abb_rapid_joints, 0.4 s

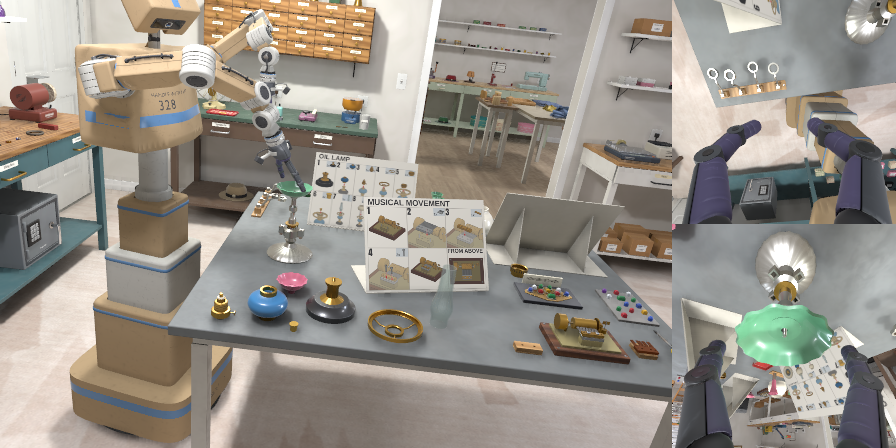R joints 107 -1 -124 75 -38 9 38, 515 0 269, 31 33 -89, -72 69 0, 126, tips 0 -75 147, 0 74 147. L joints 143 42 -121 130 -72 32 -92, 300 288 392, 0 1 -100, 9 -100 -1, 52, tips 0 35 145, 0 -34 146. Torso joints 588. Base. Camera 1019 -1553 766, -20 91 -36, 96 25 10
T_ROB_R: MoveAbsJ [106.6,-0.6,-123.9,75.4,-37.5,8.7,37.7], vmax, fine, tool0;
T_ROB_R: g_MoveTo 126.1;
T_ROB_R: Set_thumb [0.0,-74.5,146.5];
T_ROB_R: Set_index [0.0,74.1,146.7];
T_ROB_L: MoveAbsJ [142.6,42.4,-121.1,129.9,-71.9,32.3,-92.5], vmax, fine, tool0;
T_ROB_L: g_MoveTo 51.6;
T_ROB_L: Set_thumb [0.0,34.6,145.4];
T_ROB_L: Set_index [0.0,-33.7,146.3];
Set_torso [588.4];
Set_base [0.0,0.0,0.0];

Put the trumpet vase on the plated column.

T_ROB_R: MoveAbsJ [113.5,3.4,-125.2,83.8,-43.0,15.5,39.9], vmax, fine, tool0;
T_ROB_R: Set_thumb [0.0,-74.8,146.6];
T_ROB_R: Set_index [0.0,73.9,146.8];
T_ROB_L: MoveAbsJ [142.6,42.4,-121.1,129.9,-71.9,32.3,-92.6], vmax, fine, tool0;
T_ROB_L: g_MoveTo 51.3;
T_ROB_L: Set_thumb [0.0,34.7,145.4];
T_ROB_L: Set_index [0.0,-34.4,146.2];
Set_base [0.0,-0.1,0.0];
